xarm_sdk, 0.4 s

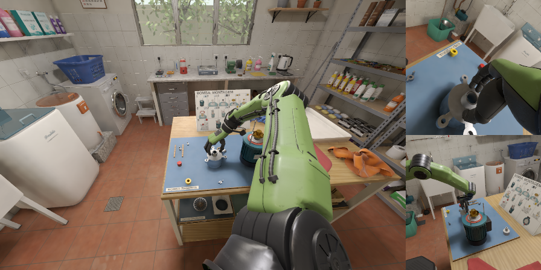R 430 -500 103, -1 0 -100, 55 84 0, 46, tips 15 17 124, 24 77 126, 6 77 125, -10 40 66. Base. Head -47 38. Camera 109 -63 643, 54 -57 -62, -73 -69 0
arm.set_servo_cartesian([430.5, -500.4, 102.6, -180.0, -0.3, 146.7])
arm.set_gripper_position(404)
arm.move_thumb(14.8, 16.7, 124.0)
arm.move_index(24.0, 77.3, 125.7)
arm.move_middle(6.4, 77.5, 125.2)
arm.move_ring(-10.0, 40.3, 65.9)
base.move(0.0, 0.0, 0.0)
head.move(-46.6, 38.3)

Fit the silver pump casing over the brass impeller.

arm.set_servo_cartesian([431.0, -500.1, 91.6, -179.9, 0.1, 141.2])
arm.set_gripper_position(407)
arm.move_thumb(14.9, 16.5, 124.0)
arm.move_index(24.0, 77.5, 125.7)
arm.move_middle(6.4, 77.6, 125.2)
arm.move_ring(-10.0, 40.3, 66.0)
head.move(-46.4, 38.3)
